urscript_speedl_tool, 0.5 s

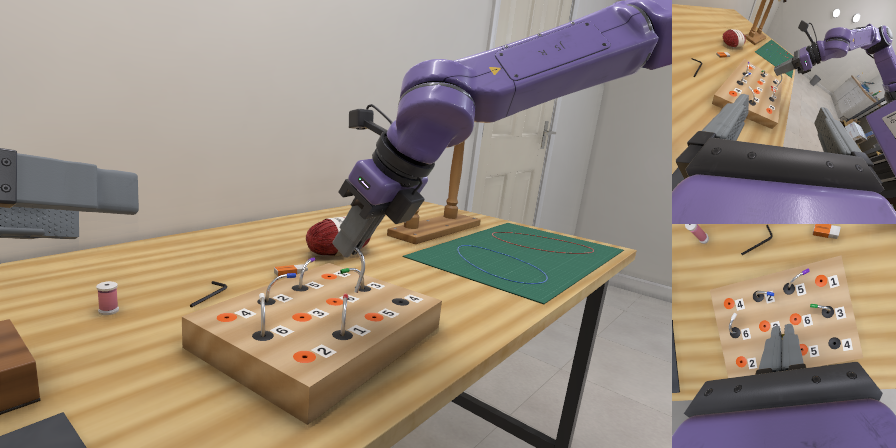R 28 179 581, -38 86 35, 66 -1 75, 5. L -181 91 342, 67 21 71, 72 -39 -57, 94. Camera 327, 2 26 97, 100 -6 0

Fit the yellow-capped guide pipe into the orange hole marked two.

speedl(in_tool([-0.015, -0.091, -0.010, -0.34, 0.02, 0.58]), a=5) # right
rq_move(255) # right
speedl(in_tool([0.000, 0.000, 0.000, 0.00, 0.00, 0.00]), a=5) # left
rq_move(0) # left
